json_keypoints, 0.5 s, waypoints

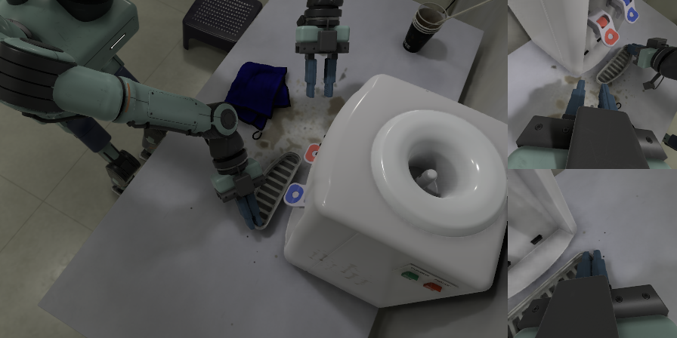R 571 -143 40, 65 -41 -64, -53 -85 0, 6. L 561 123 175, 42 -60 -68, -82 -57 0, 26. Camera 637 -353 794, -15 38 -91, 86 50 7
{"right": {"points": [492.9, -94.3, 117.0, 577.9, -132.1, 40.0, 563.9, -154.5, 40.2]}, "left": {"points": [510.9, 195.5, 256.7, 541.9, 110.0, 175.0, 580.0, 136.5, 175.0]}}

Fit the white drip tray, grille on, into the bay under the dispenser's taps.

{"right": {"points": [527.4, -90.3, 116.6, 609.8, -133.0, 39.9, 598.7, -149.7, 39.8]}, "left": {"points": [510.9, 195.5, 256.7, 541.9, 110.1, 174.9, 579.9, 136.5, 174.9]}}
